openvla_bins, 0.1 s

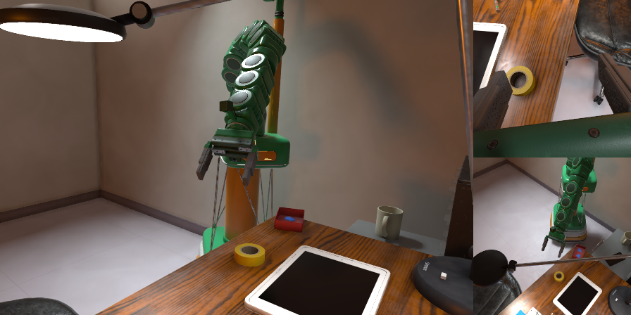R -30 39 729, -25 75 -62, -96 -10 26, 94. Camera 338, 4 -98 -20

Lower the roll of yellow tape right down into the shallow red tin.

133 135 122 127 105 125 255
